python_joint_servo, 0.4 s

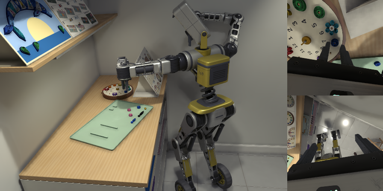R joints 137 46 -107 109 -54 98 -120, 359 -185 301, 0 0 -100, 0 -100 0, 110. L joints 87 81 -92 103 -92 85 -50, 390 421 64, 0 0 -100, -95 -31 0, 29. Torso joints 390. Base. Camera -1227 981 823, 82 -36 -44, -43 -90 -7
right.servo_j([2.394, 0.804, -1.861, 1.899, -0.943, 1.702, -2.089])
right.gripper.move(0.110)
left.servo_j([1.517, 1.411, -1.610, 1.801, -1.599, 1.482, -0.867])
left.gripper.move(0.029)
torso.move(0.390)
base.move(0.000, 0.000, 0.000)

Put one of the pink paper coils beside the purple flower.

right.servo_j([2.402, 0.799, -1.855, 1.883, -0.934, 1.716, -2.094])
left.servo_j([1.565, 1.705, -1.535, 1.984, -1.561, 1.603, -1.086])
torso.move(0.383)
